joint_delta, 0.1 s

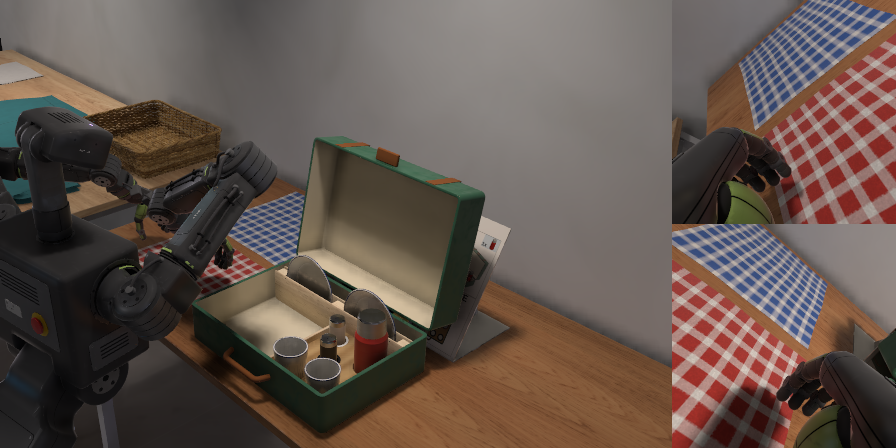R joints 123 2 -117 113 78 -72 122, 415 37 63, 0 1 -100, 98 -18 -1, 50, tips 15 14 124, 21 79 125, 4 79 126, -13 80 122, -28 82 109. L joints 109 71 -108 125 66 -61 51, 453 264 65, 0 1 -100, -99 17 0, 50, tips 15 -14 124, 21 -79 125, 4 -79 126, -13 -80 121, -27 -82 109. Torso joints 287. Base. Camera -696 -1196 1021, 71 54 -46, 61 -79 1

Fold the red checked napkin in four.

R496498497502494501506501t500500500i500500500m500500500r500500499 L494500498500493505503501t500500500i500501500m499500500r500499500 B500500500
